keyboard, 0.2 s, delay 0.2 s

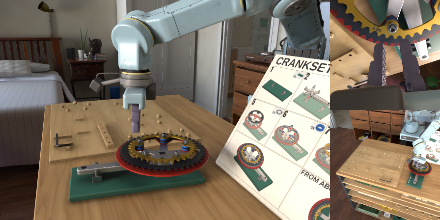R -63 212 598, -2 100 -1, 4 -1 -100, 18. Base. Camera 1156, 0 29 96, 100 -1 0

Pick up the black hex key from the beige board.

> a17 f4 w10 i1 q21 j2 x10
